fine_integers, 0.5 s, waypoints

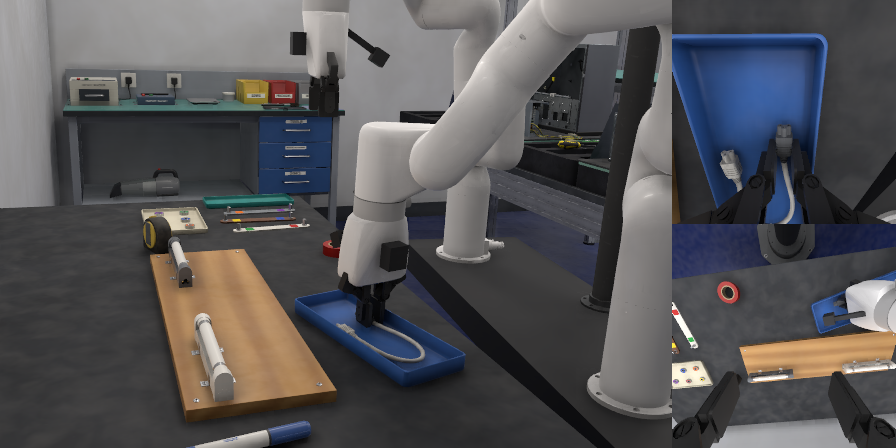R 462 -21 1115, 0 0 -100, 0 100 0, 89. L 415 171 831, 2 -5 -100, -93 -37 0, 15. Camera 675 1119 1231, -20 -94 -27, -98 20 4
46229,-2135,111481,-4,-31415,1,8900,41491,17080,83059,25710,-17502,691,1494

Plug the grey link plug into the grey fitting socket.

46229,-2134,111482,-4,-31416,0,8900,42061,16909,92804,25480,-17827,676,0
